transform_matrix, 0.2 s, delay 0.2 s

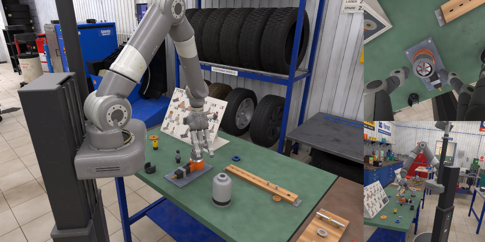R 389 311 132, 0 0 -100, 16 -99 0, 69, tips 0 -47 176, 30 125 157, 0 45 178, -30 125 157. Base. Camera 229 -784 752, 8 91 -40, 100 -9 -2
matrix: 0.987 0.159 -0.004 0.389 0.159 -0.987 -0.004 0.311 -0.005 0.003 -1.000 0.132; gripper: 0.069; thumb: 0.000 -0.047 0.176; index: 0.030 0.125 0.157; middle: 0.000 0.045 0.178; ring: -0.030 0.125 0.157
base: 0.000 0.000 0.000

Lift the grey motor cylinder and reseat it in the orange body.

matrix: 0.989 0.150 0.004 0.388 0.150 -0.989 0.004 0.311 0.005 -0.003 -1.000 0.110; gripper: 0.070; thumb: 0.000 -0.048 0.176; middle: 0.000 0.046 0.178; ring: -0.030 0.124 0.157
